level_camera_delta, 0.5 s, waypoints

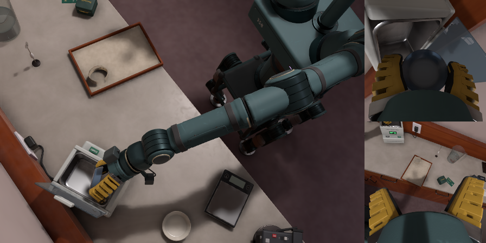R 102 728 790, -61 59 -53, -78 -34 52, 87. L -112 999 161, -76 55 -35, -6 -58 -81, 66. Camera 1170, 10 94 31, 99 -11 0

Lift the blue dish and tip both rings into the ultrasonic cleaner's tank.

R500500500 L502502497509493505490
